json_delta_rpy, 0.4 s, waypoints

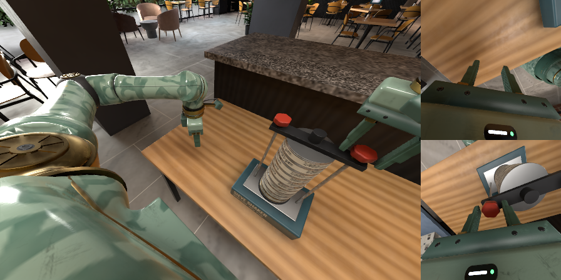R 467 -70 362, 0 0 -100, 14 99 0, 47. L 408 328 174, 1 -1 -100, -69 -73 0, 50. Base. Camera 158 51 575, 51 43 -74, 64 -77 0

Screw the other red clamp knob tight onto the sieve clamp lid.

{"right": {"position": {"x": -0.1, "y": -0.3, "z": 0.4}, "rotation": {"roll": 0.0, "pitch": 0.1, "yaw": 0.7}, "grip": 0.22}, "base": {"forward": 0.0, "left": 0.1, "turn_left": 0.0}}
